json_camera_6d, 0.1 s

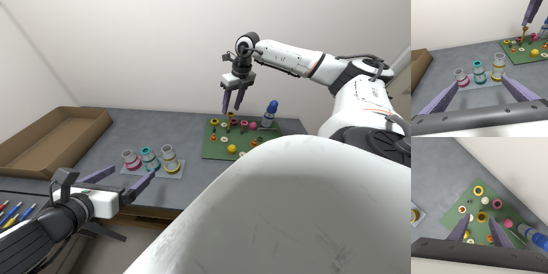R 116 -130 635, -6 62 78, 88 -33 33, 56. L -240 113 443, 10 -18 98, 99 8 -8, 128. Base. Head -47 45. Camera 528, 0 -70 -71
{"right": {"position": [0.116, -0.130, 0.635], "rotation": [-0.467, -0.711, 0.527, 0.882, -0.332, 0.334], "gripper": 0.056}, "left": {"position": [-0.240, 0.113, 0.443], "rotation": [0.065, -0.981, -0.185, 0.993, 0.082, -0.083], "gripper": 0.128}, "base": [0.000, 0.000, 0.000], "head": [-0.822, 0.793]}

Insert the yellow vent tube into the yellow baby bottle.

{"right": {"position": [0.122, -0.131, 0.640], "rotation": [-0.467, -0.711, 0.526, 0.883, -0.335, 0.330], "gripper": 0.056}, "left": {"position": [-0.240, 0.113, 0.443], "rotation": [0.065, -0.981, -0.185, 0.993, 0.081, -0.083], "gripper": 0.128}, "base": [0.000, 0.000, 0.000], "head": [-0.820, 0.793]}
